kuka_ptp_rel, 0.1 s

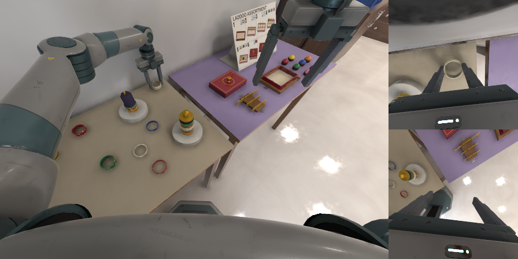R joints 118 48 -91 120 -63 98 -106, 470 -229 318, 0 0 -100, 0 -100 0, 128. L joints 89 20 -105 45 -80 78 -115, 804 248 27, 0 0 -100, 65 -76 0, 58. Torso joints 657. Base. Camera 128 2 570, 56 2 -83, 3 -100 0

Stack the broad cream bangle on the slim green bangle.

L: PTP_REL {A1 1.89, A2 1.95, A3 0.18, A4 3.84, A5 0.08, A6 1.17, A7 1.78}
L: GRIP(45.9)
